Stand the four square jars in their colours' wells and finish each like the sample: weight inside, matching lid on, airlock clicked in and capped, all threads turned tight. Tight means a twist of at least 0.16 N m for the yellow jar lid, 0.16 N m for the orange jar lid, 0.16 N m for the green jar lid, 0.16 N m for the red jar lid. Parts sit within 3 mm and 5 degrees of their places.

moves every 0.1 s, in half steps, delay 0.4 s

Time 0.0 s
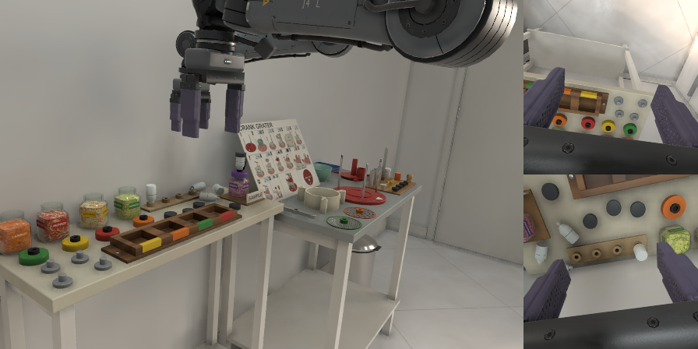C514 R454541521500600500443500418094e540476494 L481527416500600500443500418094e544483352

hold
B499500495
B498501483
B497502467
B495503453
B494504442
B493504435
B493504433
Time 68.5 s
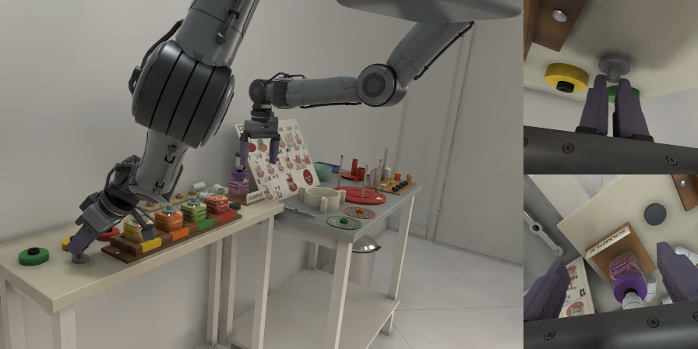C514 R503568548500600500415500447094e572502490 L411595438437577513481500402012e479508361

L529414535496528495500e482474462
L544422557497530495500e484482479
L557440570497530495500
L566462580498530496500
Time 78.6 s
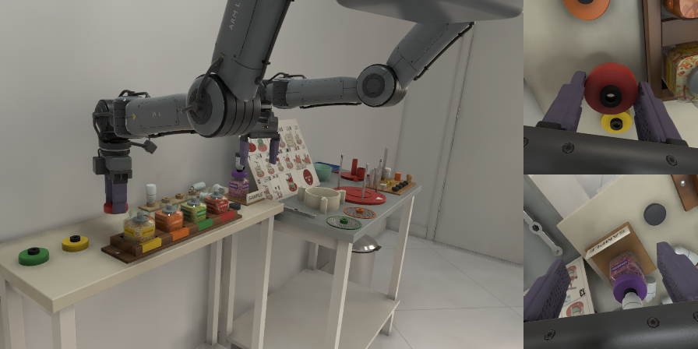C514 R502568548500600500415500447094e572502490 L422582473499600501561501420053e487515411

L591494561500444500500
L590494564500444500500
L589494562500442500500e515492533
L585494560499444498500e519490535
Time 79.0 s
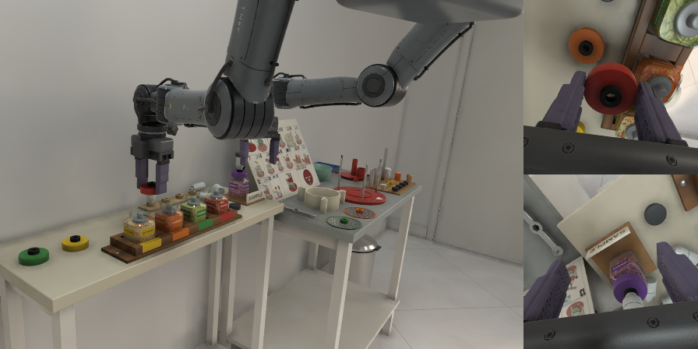C514 R503568548500600500415500447094e572502490 L440575486500600500589501455053e492515413

L579496556500450500500
L565508545502458499500
L541524527502472499500
L520524510500484500500
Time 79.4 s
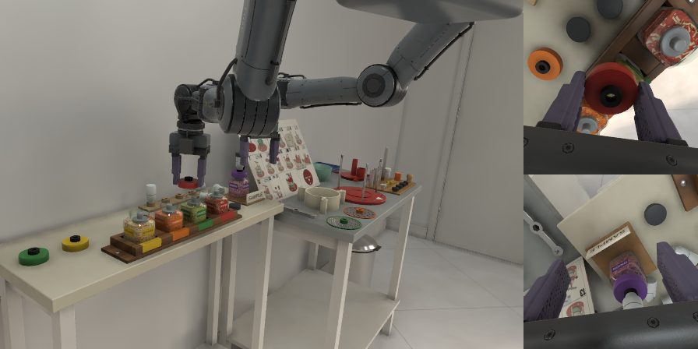C514 R503568548500600500415500447094e572502490 L461574500499600500600501498053e496514419

L506510504
L499502503
hold
hold
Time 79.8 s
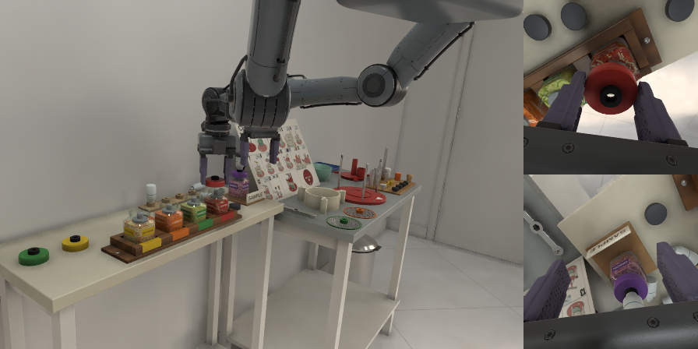C514 R503568548500600500415500447094e572502490 L475576510500600500596500529053e501511427

hold
hold
L499502498
L499504498
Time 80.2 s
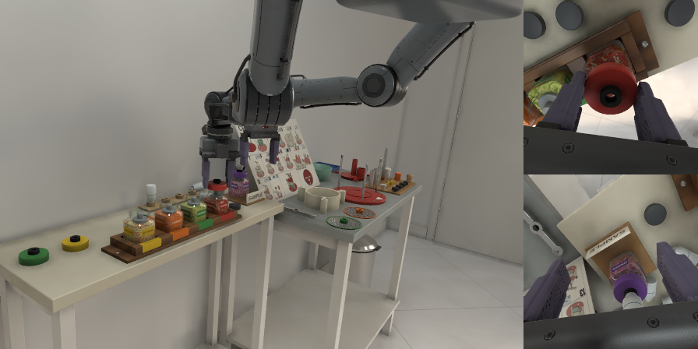C514 R503568548500600500415500447094e572502490 L475577510500600500595500532053e502511428

L500508500
L502510499
L500510500
L500506500
L500500500
hold
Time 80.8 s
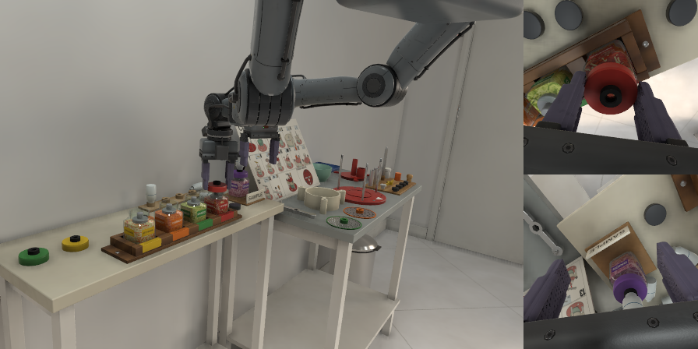C514 R503568548500600500415500447094e572502490 L475579510500600500595500532053e502511428

hold
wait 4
L500500500500528500500
L500502500500564500500
L499502498500584500500
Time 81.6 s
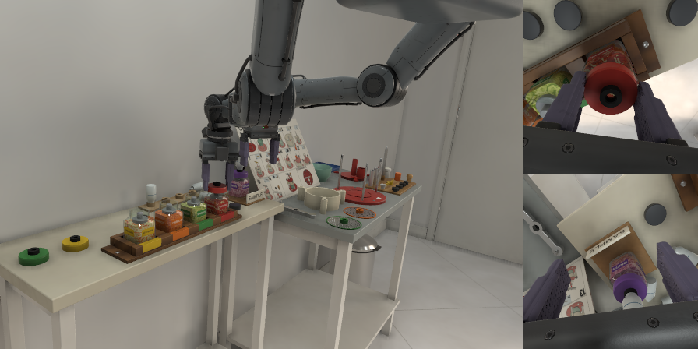C514 R503568548500600500415500447094e572502490 L475579510500600500595500532053e503511428

L499504498500588500500
L499504498500588500500
L499504498501590502500
L499504498500588500500
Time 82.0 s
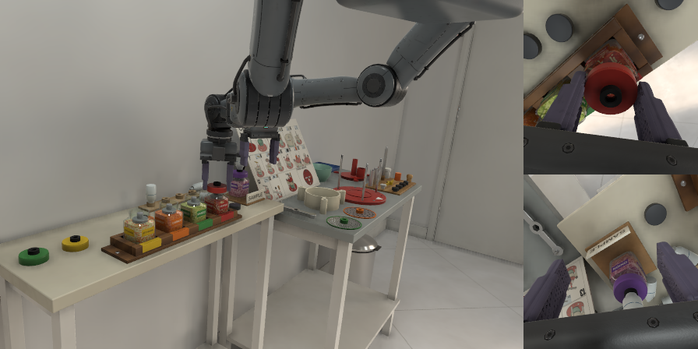C514 R503568548500600500415500447094e572502490 L475579510500600500600500500053e502511427

L499504498498588501500
L499502498499590503500
L499502498500590500500
L499504498500588500500
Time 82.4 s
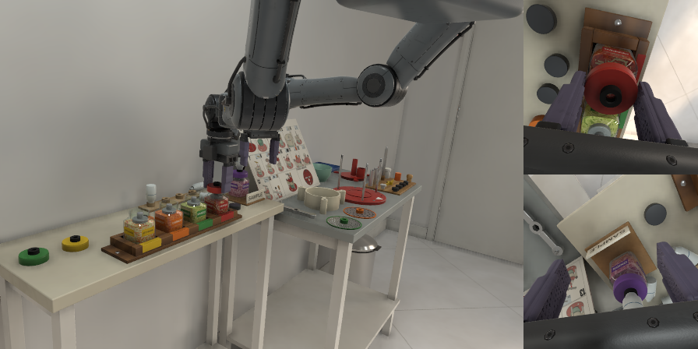C514 R502568548500600500415500447094e572502490 L475579510500600500577500436053e500512424

L499504498500588500500
L499504498498588501500
L499502498498590501500
L499502498500588500500
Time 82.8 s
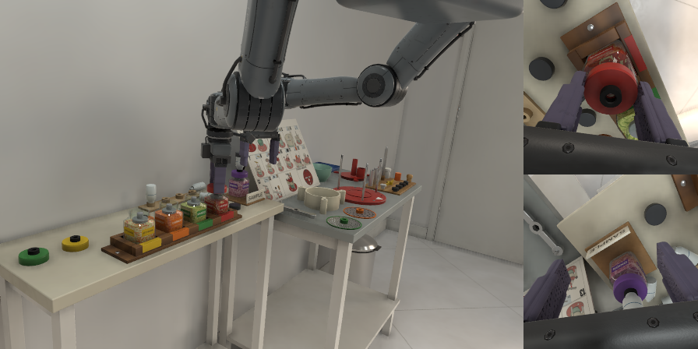C514 R502568548500600500415500447094e572502490 L475579510500600500519500402053e498513423

L499504498500588500500
L499504498498588501500
L499504498498588501500
L499504498498588501500
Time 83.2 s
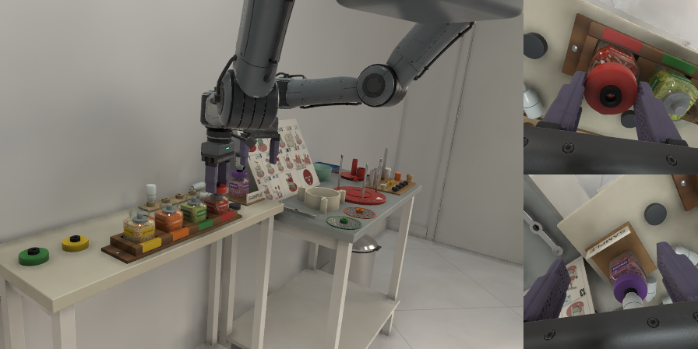C514 R503568548500600500415500447094e572502490 L475579510499600500452500412053e495512423

L499502498498588501500
L499502498498588501500
L499504498498588501500
L499504498498588501500
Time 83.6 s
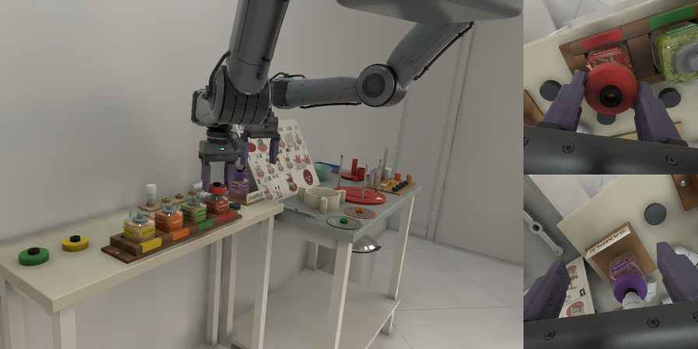C514 R503568548500600500415500447094e572502490 L475580510500600501407500462053e491511425

L499504498499588503500
L499502498499588503500
L499502498499586503500
L499502498498588501500
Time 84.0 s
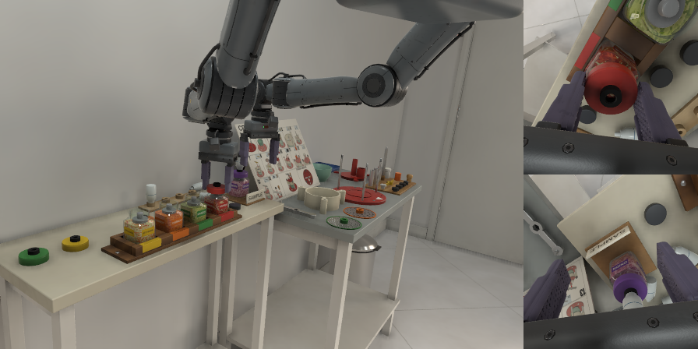C514 R503568548500600500415500447094e572502490 L475580510500600500404500529053e486508428

L500504500500588500500
L499504498500588500500
L499504498500588500500
L499502498501588502500
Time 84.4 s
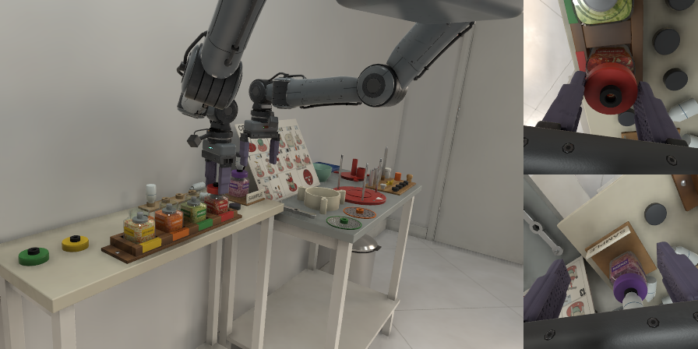C514 R503568548500600500415500447094e572502490 L475580510500600500437500578053e478504432

L500502500501588502500
L500502500498588501500
L500502500498588501500
L500502500500588500500
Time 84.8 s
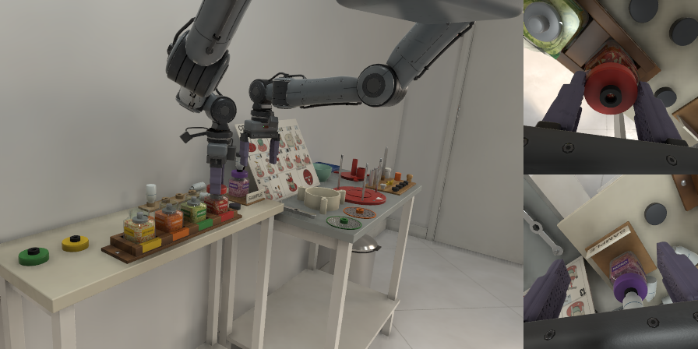C514 R503568548500600500415500447094e572502490 L475580510500600500510500599053e471499435

L502504499500588500500
L502504499500588500500
L502502499500588500500
L502502499498574501500
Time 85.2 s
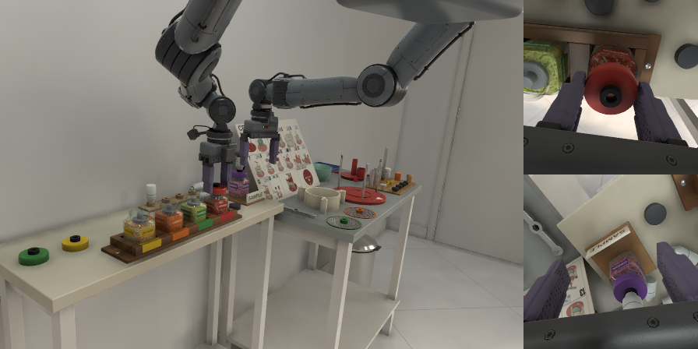C514 R502568548500600500415500447094e572502490 L475580510500600500571500571053e467494438

L502502499498540501500
hold
L502502499500500500500
hold
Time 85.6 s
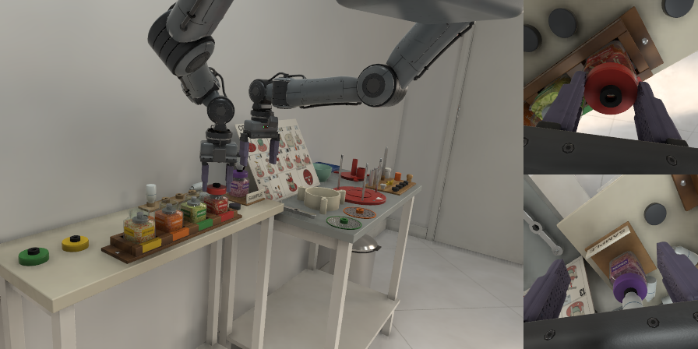C514 R502568548500600500415500447094e572502490 L475580510500600500599500512053e463490440

hold
L502502499500498500510
L502502499500498500509
hold
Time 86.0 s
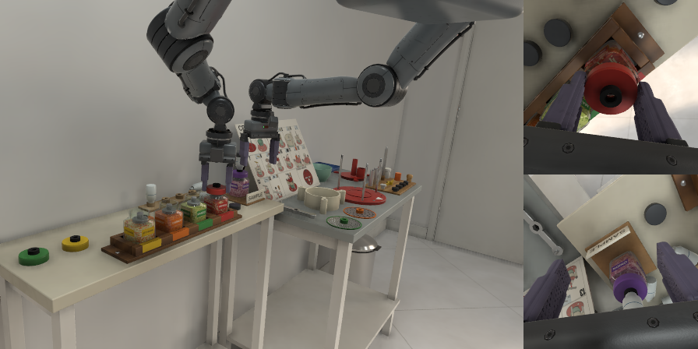C514 R502568548500600500415500447094e572502490 L475580510500600500600500501053e462488441

hold
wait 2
L501498502500482500500
L500500500500442500500
L500500500500408500500
